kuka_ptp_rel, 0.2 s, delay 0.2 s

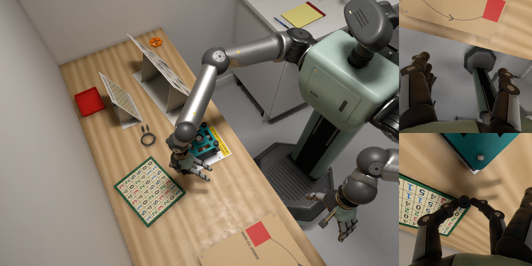R joints 103 19 -118 61 -72 23 3, 669 -195 85, 1 4 -100, -64 77 2, 20, tips 0 -22 143, 23 103 128, 0 16 148, -23 103 128. L joints 151 47 -132 120 -78 36 -118, 440 282 277, 0 0 -100, 0 -100 0, 126, tips 0 76 145, 23 -74 147, 0 -74 147, -23 -74 147. Torso joints 697. Base. Camera 888 263 1222, -29 -43 -86, -80 61 -4

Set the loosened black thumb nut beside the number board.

R: PTP_REL {A1 -2.28, A2 -0.43, A3 0.31, A4 -1.83, A5 1.20, A6 -0.63, A7 16.09}
R: GRIP(5.1)
L: PTP_REL {A1 -0.04, A2 0.04, A3 -0.01, A4 0.08, A5 0.05, A6 -0.08, A7 0.07}
